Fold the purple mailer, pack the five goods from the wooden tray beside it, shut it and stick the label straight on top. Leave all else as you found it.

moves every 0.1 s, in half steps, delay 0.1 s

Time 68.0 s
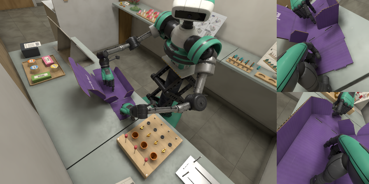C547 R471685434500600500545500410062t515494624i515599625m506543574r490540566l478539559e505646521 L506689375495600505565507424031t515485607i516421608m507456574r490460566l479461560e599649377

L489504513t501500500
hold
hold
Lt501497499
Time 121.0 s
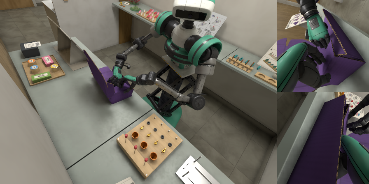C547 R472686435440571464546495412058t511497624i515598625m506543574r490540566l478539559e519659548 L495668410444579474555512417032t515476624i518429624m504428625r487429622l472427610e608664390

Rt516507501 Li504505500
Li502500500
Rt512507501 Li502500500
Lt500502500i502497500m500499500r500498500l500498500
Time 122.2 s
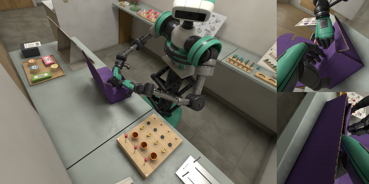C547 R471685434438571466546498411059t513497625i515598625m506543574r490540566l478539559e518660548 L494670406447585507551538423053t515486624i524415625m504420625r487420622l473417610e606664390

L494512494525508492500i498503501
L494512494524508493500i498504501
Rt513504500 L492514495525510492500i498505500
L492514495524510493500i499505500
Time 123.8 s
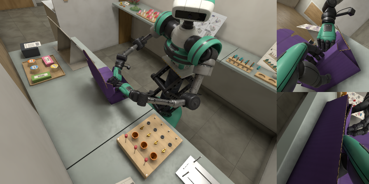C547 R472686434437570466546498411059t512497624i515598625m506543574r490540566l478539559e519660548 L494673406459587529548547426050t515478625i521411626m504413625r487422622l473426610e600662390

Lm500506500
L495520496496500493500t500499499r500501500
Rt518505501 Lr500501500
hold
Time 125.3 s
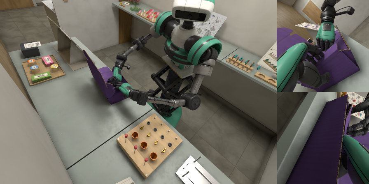C547 R472686434437570466546498411059t513497624i515598625m506543574r490540566l478539559e519660548 L494673406461588528549546426047t515474623i521411625m503412625r488420621l473418610e600662389

hold
hold
Rt521505500
Ri500499501
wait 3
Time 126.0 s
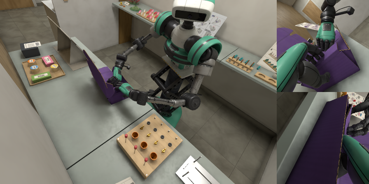C547 R472686434437570466546498411059t513497625i515598625m506543574r490540566l478539559e518660548 L494673406461588528549546426047t515474623i521411625m503412625r488420621l473418610e600662389

Rt521504500
hold
hold
hold
hold
hold
Rt522504500
Ri500501500
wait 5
Ri500499500
hold
hold
Rt523504500
hold
hold
hold
hold
Rt523503499
hold
hold
hold
Rt523504500
Ri500501500
Rt523505500
hold
Rt523505500i500499500
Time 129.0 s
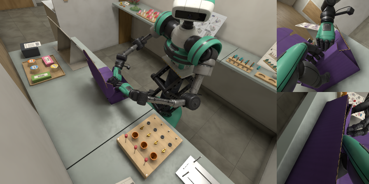C547 R471686434437570466546499411059t514497624i515598625m506543574r490540566l478539559e518660547 L494673406461588528549546426047t515474623i521411625m503412625r488420621l473418610e600662389

hold
Rt523506500
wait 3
Rt523506500
hold
hold
L496520493501498497500
Rt523507500 L498520492505498501500
L498518489509500504500
L497516488510500506500
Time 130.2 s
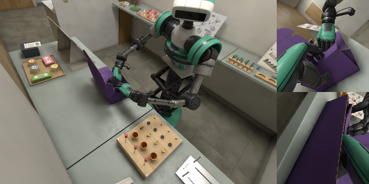C547 R471686434437570466546499411059t514497624i515598625m506543574r490540566l478539559e518660548 L494673406458585531548550428048t515474623i521411625m504412625r488420621l473418610e600663390

L498514489512498505500i500506500
L498514489512498505500
L498512489510498506500
L497512490509498504500
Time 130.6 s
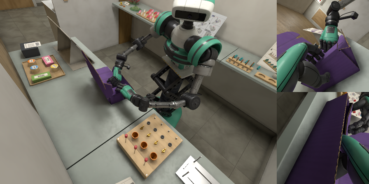C547 R471686434437570466546499411059t514497624i515598625m506543574r490540566l478539559e518660548 L494673405453579539545559433046t515474623i521412625m504413625r488420621l473418610e602665392

L495512491505498501500
L494510494502500499500
hold
Rt523507500
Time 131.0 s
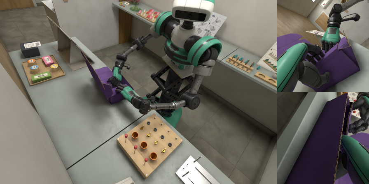C547 R471686434437570466546499411059t514497624i515598625m506543574r490540566l478539559e518660548 L495673404451576542543563436045t515474623i521412625m504414625r488420621l473418610e602666394

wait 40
Rt523506501
hold
Rt523506500
hold
Rt522506500
Rt522505500
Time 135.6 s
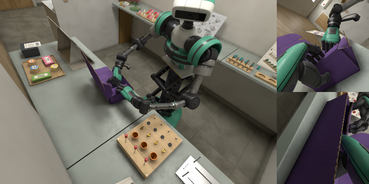C547 R472686434437570466546499411059t514497625i515598625m506543574r490540566l478539559e518660548 L495673404451576542543563436045t515474623i521413625m504414625r488420621l473418610e602665394

hold
Rt521505500
hold
Rt521504500
Rt520504500
hold
hold
hold
Rt519504500
hold
Rt519503500
hold
Rt519503500i500501500
hold
hold
hold
Rt519503500i501500500
hold
hold
hold
Rt519504501
Rt519505501
hold
hold
hold
Rt520505500
hold
hold
hold
Ri500499500
hold
Rt520506501
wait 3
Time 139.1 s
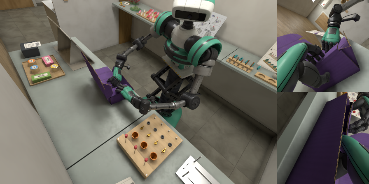C547 R472686434437570466546499411059t513496624i515598625m506543574r490540566l478539559e518660548 L495673404451576542543563436045t515474623i521413625m504414625r488420621l473418610e602665394

hold
hold
hold
Rt520505500
hold
hold
hold
hold
hold
Rt521505500
hold
hold
Rt521506500
hold
hold
Ri500501500
Rt521507501
hold
Ri500499500
Rt521507500
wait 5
Rt522508501
hold
hold
hold
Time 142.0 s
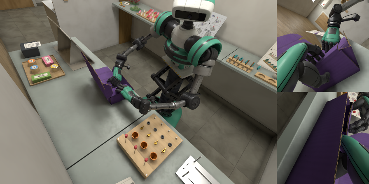C547 R471686434437570466546499411059t513497625i515598625m506543574r490540566l478539559e518660548 L495673404451576542543563436045t515474623i521413625m504414625r488420621l473418610e602665394

hold
Rt522507500
hold
Rt522506500
hold
hold
Rt522505500
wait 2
Rt522504499
hold
L495512496497498495500
L496514498493498492500
Rt522505500 L496518498490500492500
L498520497490500492500
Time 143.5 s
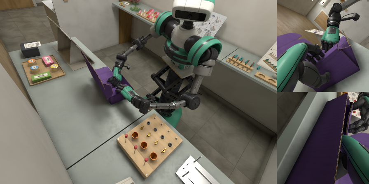C547 R471686434437570466546499411059t514496624i515598625m506543574r490540566l478539559e518660547 L495673404452578540544561434046t515474623i521412625m503413625r488420621l473418610e602665393

Rt522506501 L498522497489500490500
L501524497489500490500r500501500
Rt522507500 Lm501507500r500501500
Lr500501500
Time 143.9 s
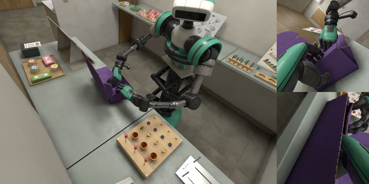C547 R471686434437570466546499411059t514497625i515598625m506543574r490540566l478539559e518660548 L495674404454581536546557431050t515474623i520408625m503409625r487417622l473418610e602664392

Rt522506500 L498524497496500493500r500501500
hold
Lr500501500
hold
hold
hold
hold
hold
hold
Rt523507500
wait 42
Rt524507500
hold
R499514503t509506501i500495500 L498522497494500494500
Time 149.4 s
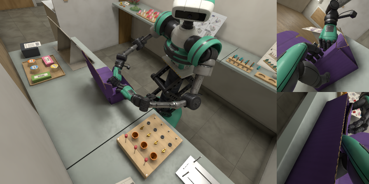C547 R471685434437570466546499411059t514497625i515598625m506543574r490540566l478539559e518660548 L495674404454581536546556432051t515474623i521408625m503409625r487416622l473418610e603664392

R503480510497496490500t503508499i500489496 L498524497493500492500
R509444523497494490500t502509493i500488491 L500526496492500491500
R510412545498494492500t498509488i500488484 L501526495492500491500r500501500
R510406564501494490500t499510484i500496493 L503526494r500501500
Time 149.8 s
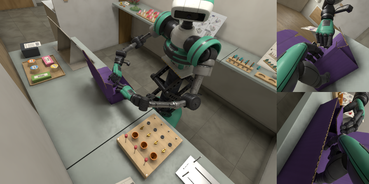C547 R472678438441572464549497413042t517507621i515584619m506543574r490540566l478539559e517657550 L495674404455582535547555430052t515474623i521406625m503407625r487415622l473418610e603664391

R506410578503492489500t499505491i500497493 L503526494493500492500
R502430590501492490500t499503498i500497498
R501468604500494493500t500510500i502488495m500500498r500500498l501500498 Lr500501500
R501508613501494495500t500501500i500499500m500500501r500500501l501500500e546452603
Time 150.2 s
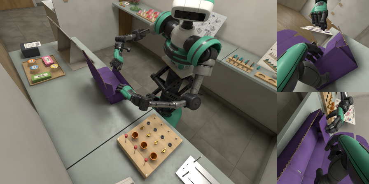C547 R474661455447576462553494415031t515515611i516578610m506543574r490540566l478539559e514647564 L495674404455583534546554430053t515474623i521405624m503406625r487414621l473418610e603664391

R500536614500494496500t501507498i501495499m500500499r500500499l500500499
R498550610t500496497i499505499m500500501r500500501l500500501
R496556607499498498500
R495566591499496498500e544446555
